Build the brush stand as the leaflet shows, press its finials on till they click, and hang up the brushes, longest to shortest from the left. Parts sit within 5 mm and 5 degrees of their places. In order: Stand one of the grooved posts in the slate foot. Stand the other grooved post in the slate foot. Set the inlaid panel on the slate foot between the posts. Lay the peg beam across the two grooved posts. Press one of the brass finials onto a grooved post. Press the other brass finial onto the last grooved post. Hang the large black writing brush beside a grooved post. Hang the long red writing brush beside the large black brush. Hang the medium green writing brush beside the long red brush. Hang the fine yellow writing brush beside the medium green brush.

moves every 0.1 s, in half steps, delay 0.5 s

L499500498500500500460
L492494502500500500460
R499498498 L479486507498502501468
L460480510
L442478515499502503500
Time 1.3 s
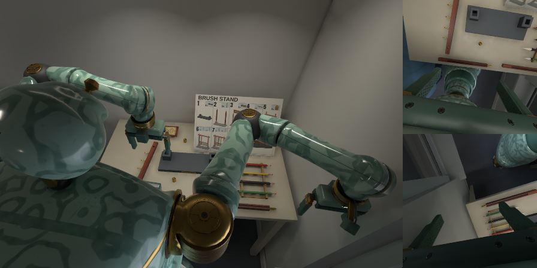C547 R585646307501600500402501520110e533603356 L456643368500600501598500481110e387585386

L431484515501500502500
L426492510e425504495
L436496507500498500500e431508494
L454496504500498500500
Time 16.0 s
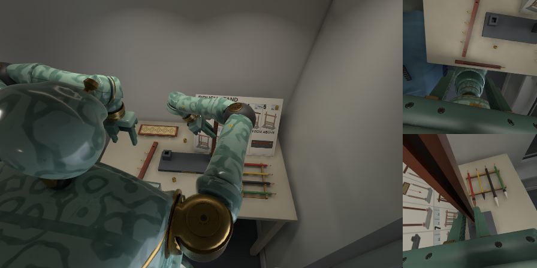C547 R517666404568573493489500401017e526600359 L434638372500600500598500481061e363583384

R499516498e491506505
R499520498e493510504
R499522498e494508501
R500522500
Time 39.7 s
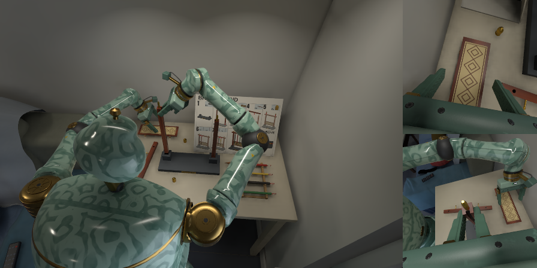C547 R461641412433574506511502599017e546634366 L444705459550587496490501400095e374660403

R502522499
R499520498
R499516498
R500512500
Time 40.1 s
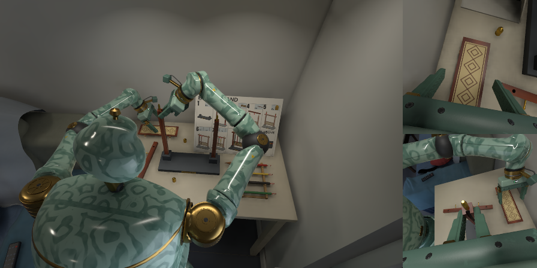C547 R461645412433574506511502599017e547635366 L444705459550587496490501400095e374660403

R500510500
R500510500
hold
L500498500
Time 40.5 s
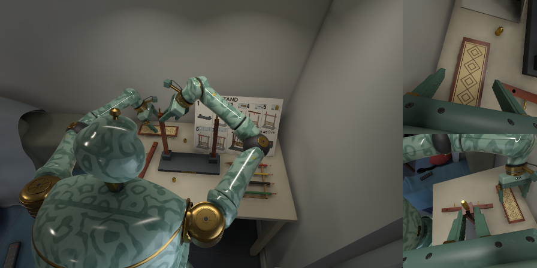C547 R461650411432574506511502599017e548639366 L444705459550587496490501400095e374660403

hold
hold
R497504495504500498500
R498504488506498499500
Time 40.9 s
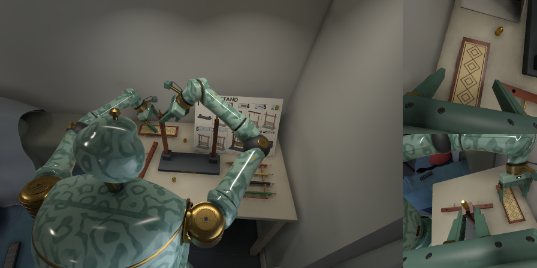C547 R461650411432573506511502599017e548640365 L444705459550587496490501400095e374660403

R499506489
R500504496
R499504498
R499502498
R499502498
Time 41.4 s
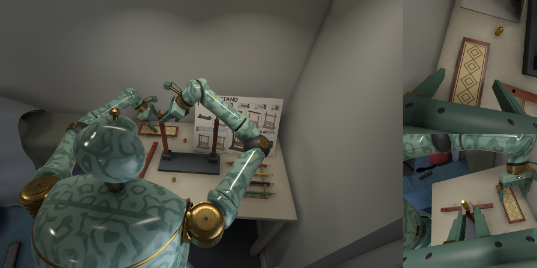C547 R461651411433574507511501599017e549640365 L444705459550587496490501400095e374660403

hold
hold
R499502498500500500519 L501516497
R502500499 L500532496
R512486498 L500544496
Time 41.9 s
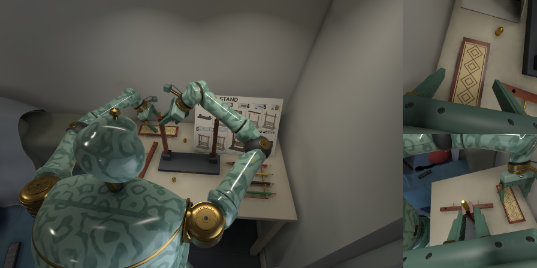C547 R461652410432573507510499600017e550641365 L444705459550587496490501400095e374660403

R526466497 L498544496
R540446494 L500536496
R546432493 L501522497
R532416496
R511410499500498500500 L500502500500500500460
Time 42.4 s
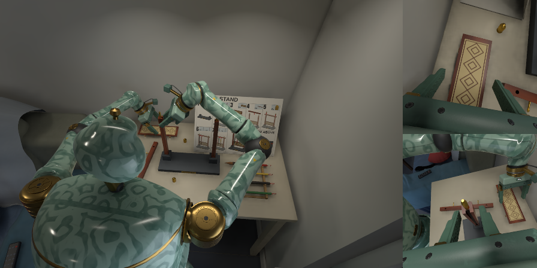C547 R461652410433573507510500600036e550641365 L444710459550587496490501400095e374662403

R495416498 L497500499500500500460
R492424498 L499498498500500500460
R495440498500502500500 L499498498500500500490
R496456497 L500498500500500500490
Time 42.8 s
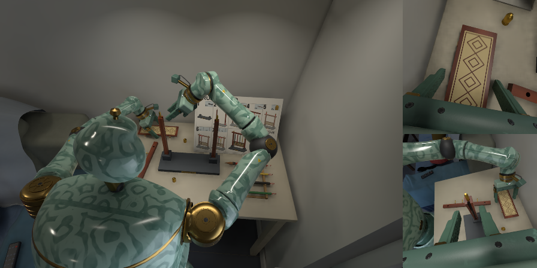C547 R470640409432573507510499599036e552635361 L444717458550587496490501400095e375666402

R497476499 L500498500500500500490
hold
hold
hold
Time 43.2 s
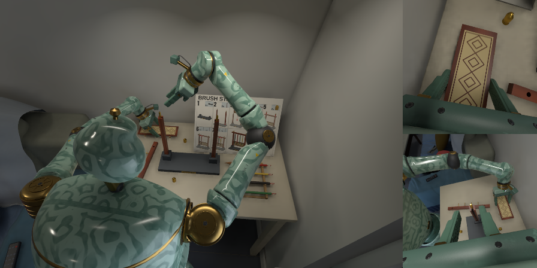C547 R469622409432573507509499600036e548624362 L444717458550587496490501400074e375667402

hold
hold
hold
hold
R500500496
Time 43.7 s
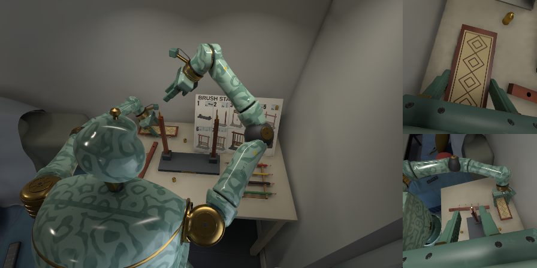C547 R469618409432573507510500599036e546620362 L444717459550587496490501400074e375667402

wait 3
L499480498
L498460496e488476504
L497442481e470468503
L493440461
L486464432500500500500
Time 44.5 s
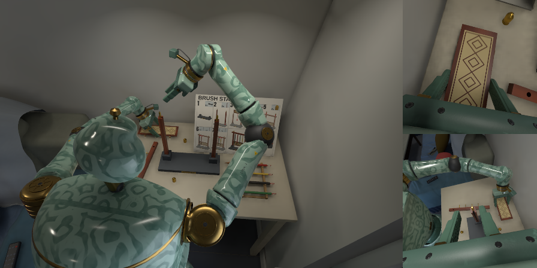C547 R469618409432573507510500599036e546621362 L444717459550587496490501400074e375667402

L481494415
L484514424
L491514450
L496510475
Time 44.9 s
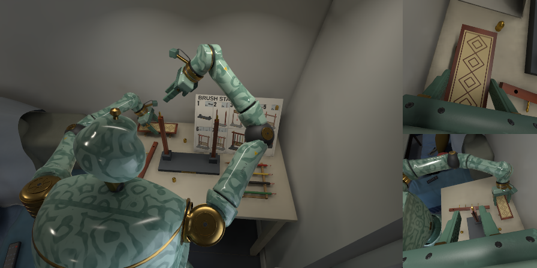C547 R469618409432573507510500599036e546621362 L444708456550587497491501400074e372663402

hold
hold
hold
R501498497 L501496497
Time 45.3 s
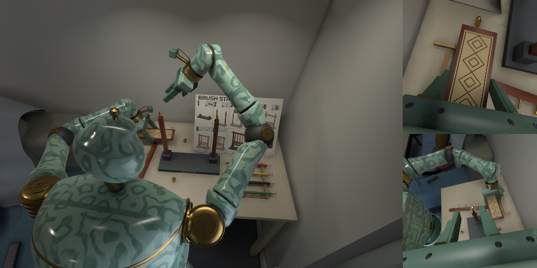C547 R469618409432573507510500599036e546621362 L441707441550587497491502400074e357662399

R500488496e500488496 L501486497e503494496
R499470494502500499500e496472488 L499470498e506488490
R498454492e492456486 L499456498502500499500e510476485
R499446494e487448484 L499446498e512466484
R498444496e485446485 L501442497e513462486
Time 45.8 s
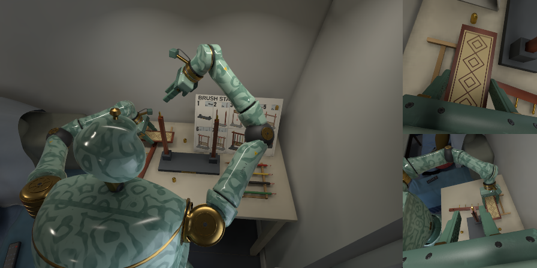C547 R469618409432573507510500599036e546621362 L440708439550587496490501400074e356663398

R499452498e488452486 L501450497e513464486
R500458500e491454487 L499458498e513466486
R500460500e491456487 L500460500e513466486
R498462501e491458487 L500462500e513466486
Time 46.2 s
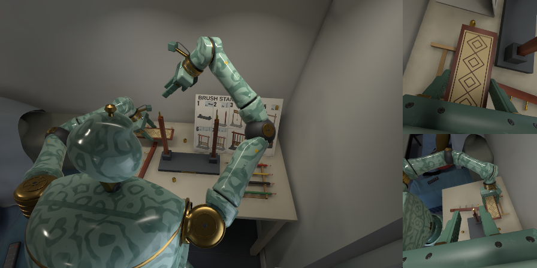C547 R469611408433573508510499599036e545615360 L440701439550586497490502400074e357660396

R499462503e490458490 L500462500e515468485
R502466504e492460489 L500466500e517470484
R501480502e497470490 L500480500e516480487
R499494503 L501496497e511496494
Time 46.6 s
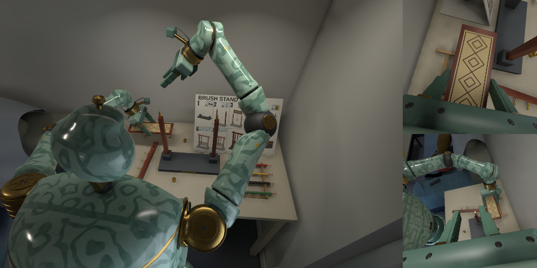C547 R469601408433573508510499599036e542604357 L440690439550587497490502400074e359652393

R501502502498500501500 L500502500e504504498
L500500500498500501500
hold
hold
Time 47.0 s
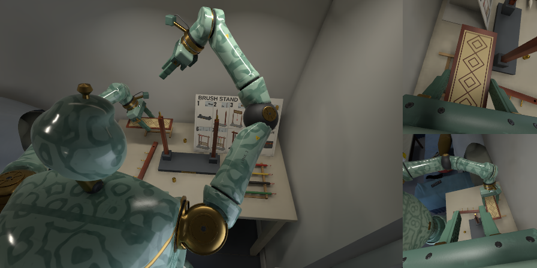C547 R469593409433574508510499599036e539594355 L440683439550587497490502400074e363645390

R499496498 L509480495
L518462495
L527432504
L532406512502502499500
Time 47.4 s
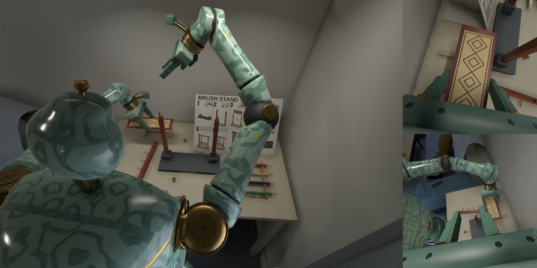C547 R469594409432573507510500599036e539593354 L441683439550587496490501400074e364645389

L535394522511508494500
L535398527518516488500
L532406526524520485500
L534414525527520483500
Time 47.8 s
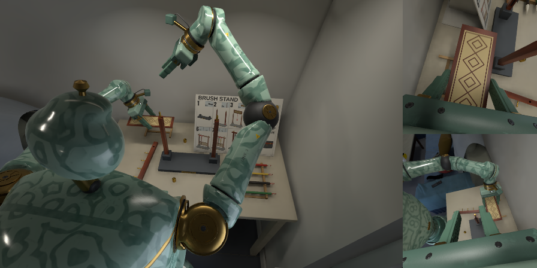C547 R469593409432573507510500599036e539593354 L443678439549587496490501400074e365643390

L535422522530518479500
L535430518530518479500
L536436512530516479500
L539440509530514479500
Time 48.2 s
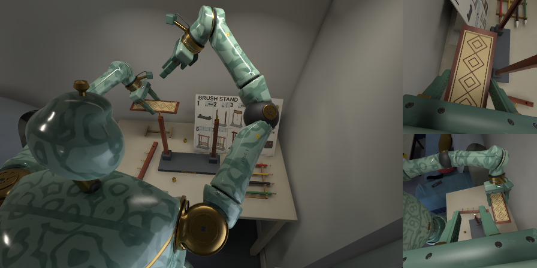C547 R469593409432573507510500599036e539593354 L451656444554584499482510402074e373632393

L540446503532510478500
L543452500533508480500
L544460492533506480500
L543464488534504479500
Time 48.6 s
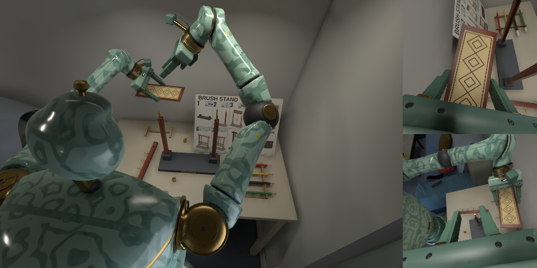C547 R469593409432573507510500599036e539593354 L458640448566575507471534410074e378628394

L543468483535500481500
L543472479534496484500
L543478475534494484500
L543482470535490486500
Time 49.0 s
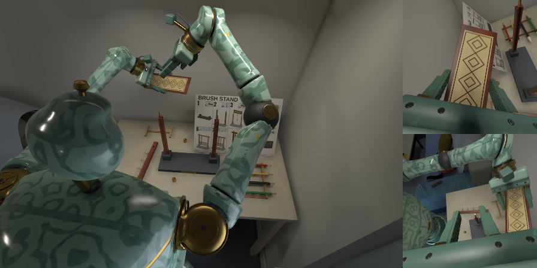C547 R469593409432573507510500599036e539593354 L467630449577562518471558424074e380629394

L539484468534486486500
L536486462533484489500
L535488459534482491500
L532490458533480494500
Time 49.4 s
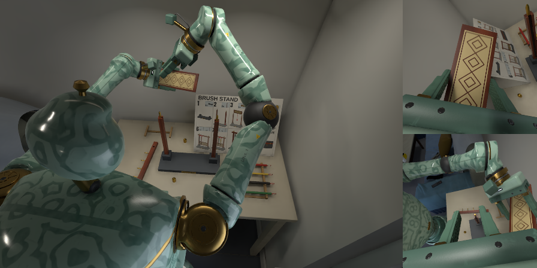C547 R469593409432573507510500599036e539593354 L477623446583545533481579442074e380636393

L529490457532476496500
L525490457530474497500
L519490456529472498500
L516490453528472501500
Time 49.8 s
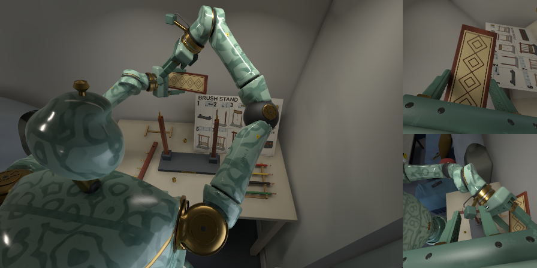C547 R469593409432573507510500599036e539593354 L485621438582527550493592462074e382644391

L512486446524472503500
L504488439520476503500
L487498434513484502500
L477510435
